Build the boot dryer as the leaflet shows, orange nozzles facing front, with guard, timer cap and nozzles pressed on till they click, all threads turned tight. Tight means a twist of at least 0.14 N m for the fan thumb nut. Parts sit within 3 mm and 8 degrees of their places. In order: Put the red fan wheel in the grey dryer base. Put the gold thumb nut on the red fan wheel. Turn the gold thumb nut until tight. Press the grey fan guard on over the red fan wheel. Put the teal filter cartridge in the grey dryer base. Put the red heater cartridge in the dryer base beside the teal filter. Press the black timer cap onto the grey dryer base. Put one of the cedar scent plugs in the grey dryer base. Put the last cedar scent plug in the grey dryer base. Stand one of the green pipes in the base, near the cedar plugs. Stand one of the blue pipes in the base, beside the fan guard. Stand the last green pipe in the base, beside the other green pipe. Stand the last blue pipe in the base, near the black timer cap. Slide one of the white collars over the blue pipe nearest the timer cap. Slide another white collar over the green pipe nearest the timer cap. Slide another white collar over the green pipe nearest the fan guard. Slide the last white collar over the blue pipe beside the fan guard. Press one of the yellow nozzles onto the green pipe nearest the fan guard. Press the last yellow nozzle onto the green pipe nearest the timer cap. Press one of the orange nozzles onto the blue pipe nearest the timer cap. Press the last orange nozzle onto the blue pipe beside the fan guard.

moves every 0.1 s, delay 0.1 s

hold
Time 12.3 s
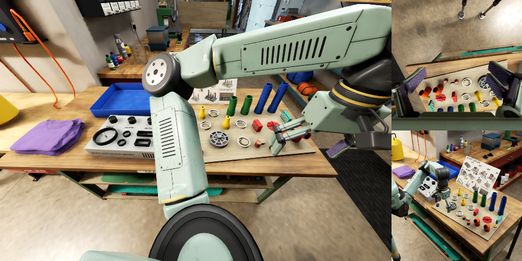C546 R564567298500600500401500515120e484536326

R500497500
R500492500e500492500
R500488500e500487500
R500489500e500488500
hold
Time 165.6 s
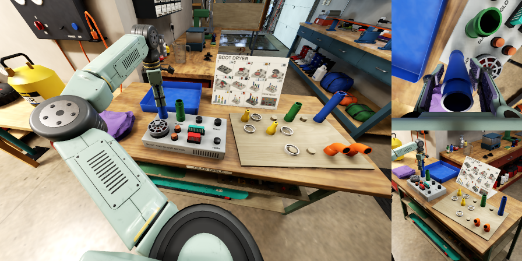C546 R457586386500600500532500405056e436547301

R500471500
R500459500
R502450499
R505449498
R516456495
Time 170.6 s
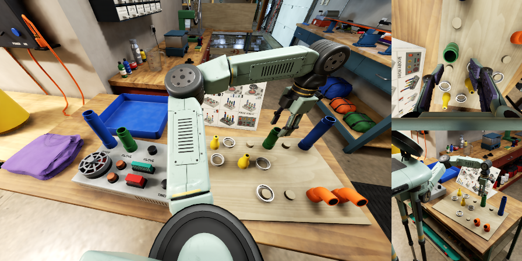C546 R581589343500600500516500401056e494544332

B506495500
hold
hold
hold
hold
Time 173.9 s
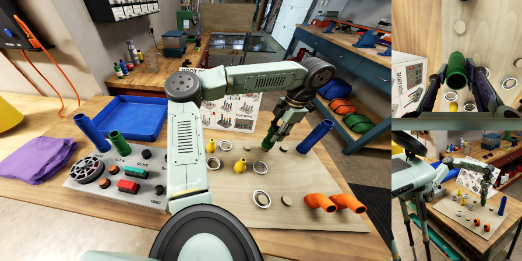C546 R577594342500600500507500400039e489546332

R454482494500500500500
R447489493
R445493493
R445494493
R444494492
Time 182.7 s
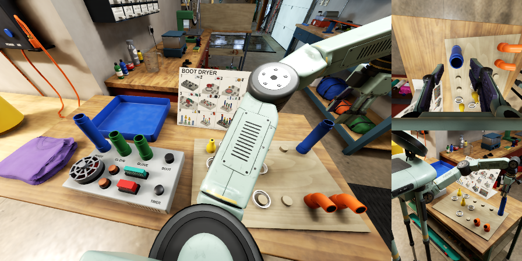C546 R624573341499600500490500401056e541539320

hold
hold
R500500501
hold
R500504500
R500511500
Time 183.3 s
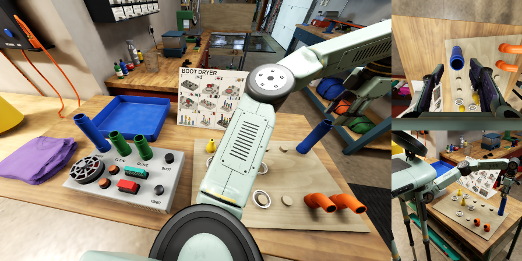C546 R624574342500600500490500401056e540540321

R499523500
R500534500
R500541500
R500543500
R500536500
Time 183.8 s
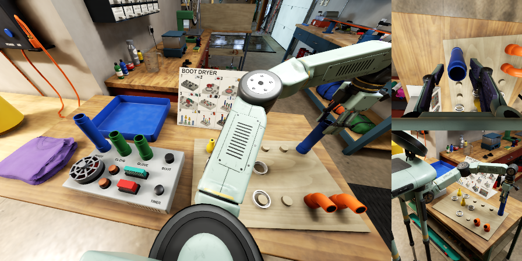C546 R624589341500600500490500401056e536547326

R500527501
R500515500
hold
hold
hold
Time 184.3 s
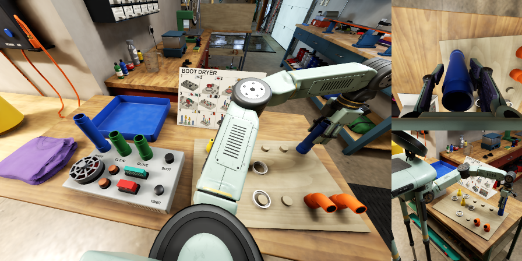C546 R624599342500600500490500401056e535551328

R500500500
R500500500500500500479
hold
hold
hold
hold
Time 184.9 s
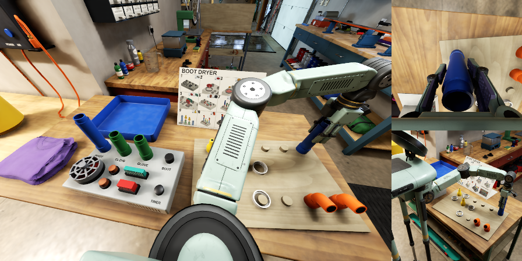C546 R624599342500600500490500401040e535551328

hold
hold
R500500500500500500495
R500499500
R500494500
R500487500
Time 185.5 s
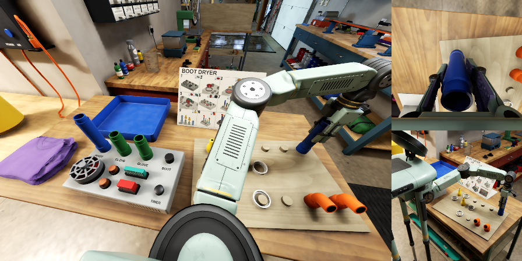C546 R624598342500600500490500401039e535550328

R498477500
R494470501
R483467505
R470470509
R457479513
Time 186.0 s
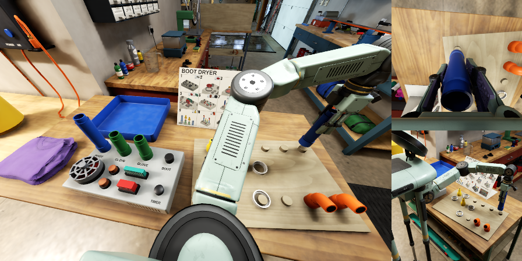C546 R617584343500600500490500401039e530544327

R449486515
R448491515
R447491515
R447491515
R447491515
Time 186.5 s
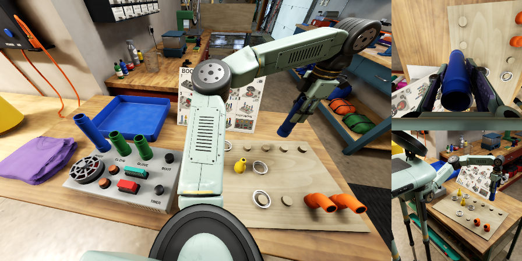C546 R590578351501600500490500401039e505540330

R446491515
R447491515
R448491515
R448491515
R448491515
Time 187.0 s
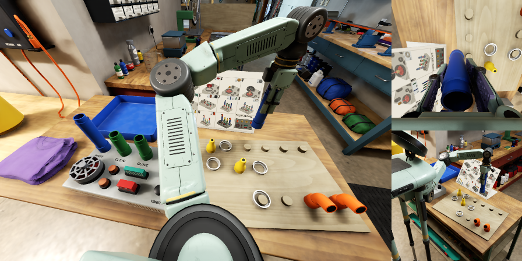C546 R559573360500600500490500401039e482540327

R448491515
R448492514
R448492514
R447491515
R448491515
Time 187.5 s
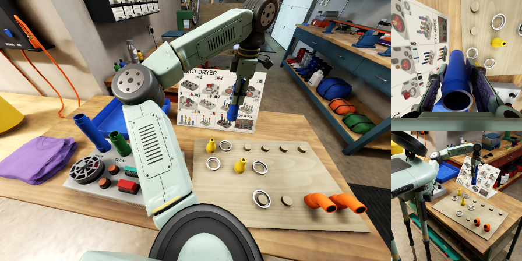C546 R535569366500600500490500401039e464541321

R447491515
R448491515
R448491515
R449491514
R453492513e485492483
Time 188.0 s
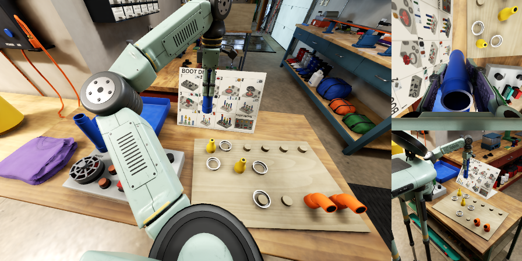C546 R504564375500600500490500401039e452542314

R459493511e489488484
R469494509
R481497506
R491499503
hold
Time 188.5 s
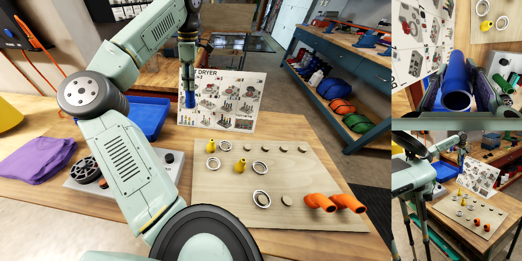C546 R493562378500600500490500401039e448539309

R500499500
hold
B499500500
B493501500
B481503500
B468506500
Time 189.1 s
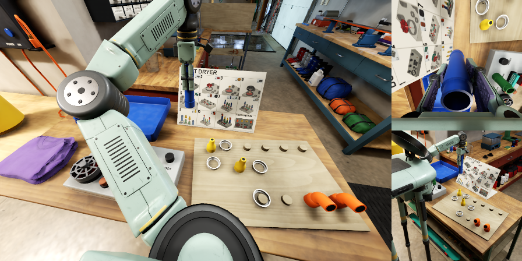C546 R493562378500600499490499401039e448539309

B455508500
B446509500
B440509500
B436510500
B437510500
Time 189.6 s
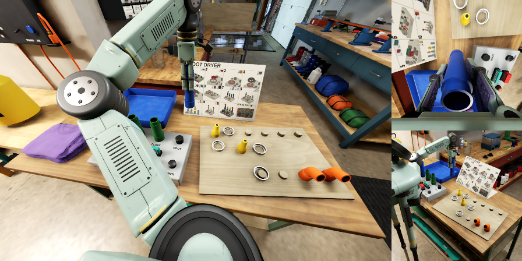C546 R493562378500600500490500401039e449539310

B440510499
B444509499
B454508500
B464506500
B477504500
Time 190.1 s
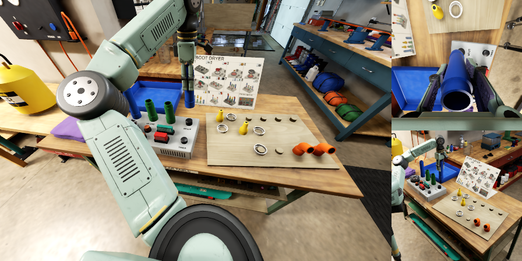C545 R493562378500600500490500401039e449539310

hold
hold
hold
hold
hold
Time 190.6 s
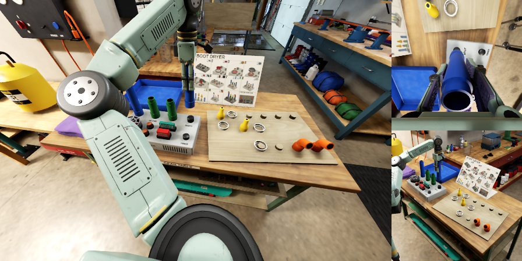C546 R493562378500600500490500401039e449539309

hold
hold
R500508500
R500516500
R501527500
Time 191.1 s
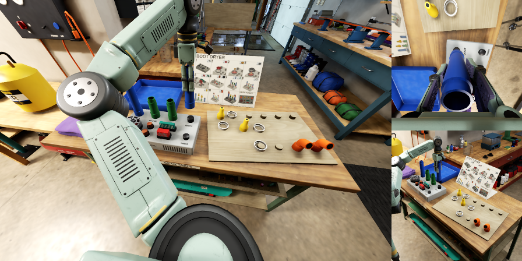C546 R493567378500600500490500401039e447541309

R501534501
R500530500
R500521500
R501510500
hold
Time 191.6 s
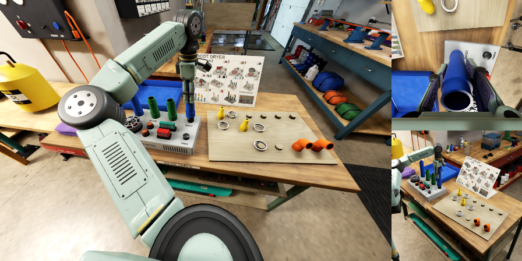C546 R493578378500600500490500401039e444547309

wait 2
R499501500
R499504500
R499506500
R500507500
R500509500
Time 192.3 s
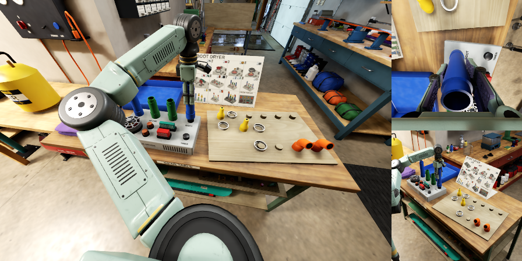C546 R493580378500600500490500401039e443548309

R500511500
R500515500
R500518500
R500520500
R500519500
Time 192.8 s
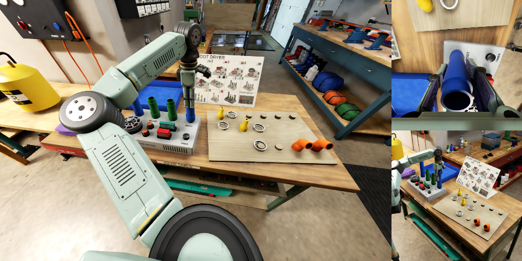C546 R493585379500600501490501401039e441551309

R500515500
R500511500
R500507501
R500503500
R500502500
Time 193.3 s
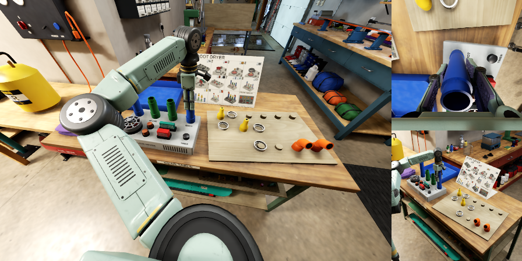C546 R493586378500600500490500401039e441551309

hold
hold
R500501500499500500534
R500500500
hold
R500498500500500500500
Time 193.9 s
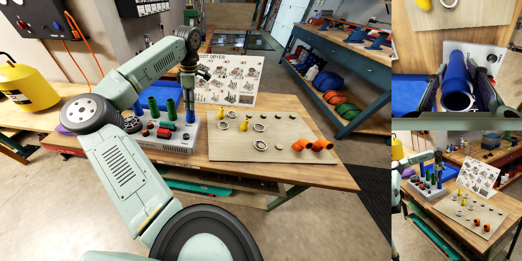C546 R493586378500600500490500400054e441551309

R500492500
R500484500
R500471500
R500460500
R503452500
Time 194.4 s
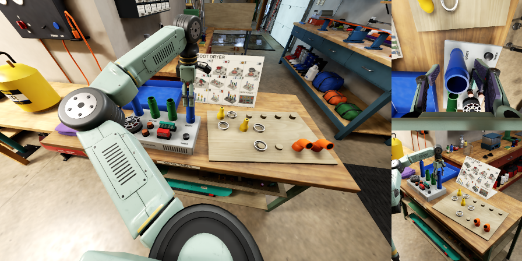C546 R493575378500600500490500400073e444545309

R508452499
R518464499500502502500
R528480499501504504500
R539499499501506507500
R544514499501508509500
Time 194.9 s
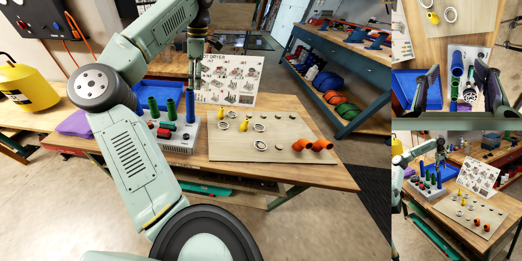C546 R504560378495600501485500401073e456536313

R549523498502510510500
R548525498503510510500
R547526498503510510500
R548526499504511510500
R547526499504511510500
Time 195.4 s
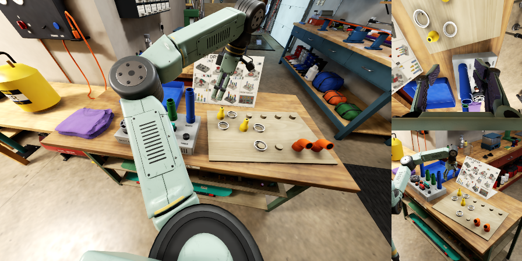C546 R529573377477597508467500405073e471536322

R548526498504511511500
R547525498505510510500
R547526498505511509500
R547526498506511509500
R547525499506510509500
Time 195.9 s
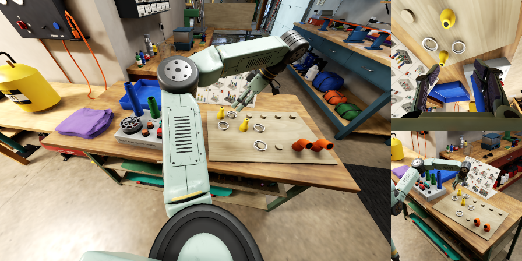C546 R556588376461589524448500415073e494539329

R549526498506510509500
R548526499506510508500
R548527499506509507500
R545526499505507505500
R535530498503505503500
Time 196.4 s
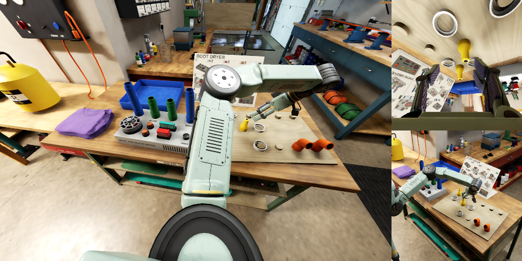C546 R579600376454581537437499423073e519546331

R524533499
R511529500
R504519501
R501510500
hold
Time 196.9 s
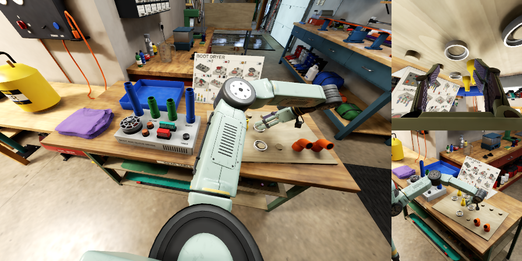C546 R585612376454580539435500424073e526553332

hold
hold
R500507500
R500514500
R500518500
R500515500
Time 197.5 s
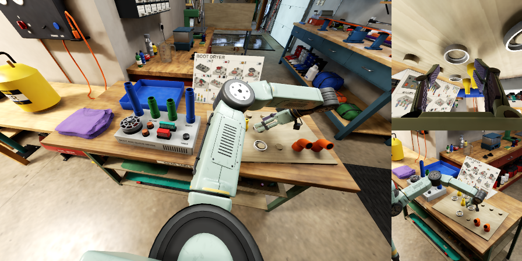C546 R585616375454580539435500424073e526555332

R500509500
hold
hold
hold
R500500500500500500480
hold
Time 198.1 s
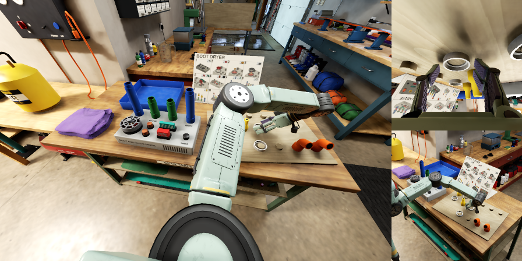C546 R585619376454580539435500424073e526556333

hold
hold
hold
hold
hold
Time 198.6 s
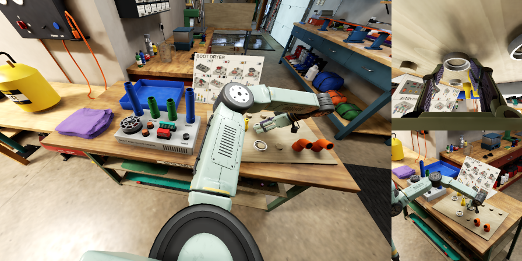C546 R585619376454580539435500424056e526556333

hold
R500496500
R500488500
R498476500
R494465501
R486457501
R475455501
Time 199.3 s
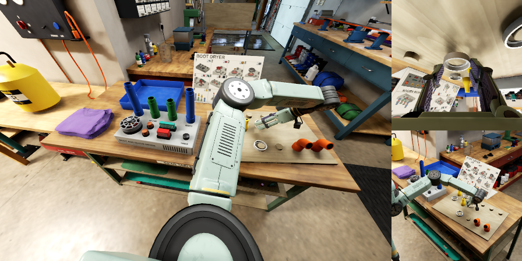C546 R584608376454580539435500424056e523548331

R464460501e464477498
R456466501
R453470502
R452471502
R451472501
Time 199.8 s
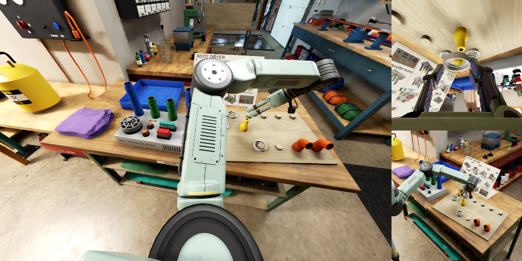C546 R561588376455580539435500424056e501537329

R451472501
R452473502
R451472502
R452472501
R452472501e462493482
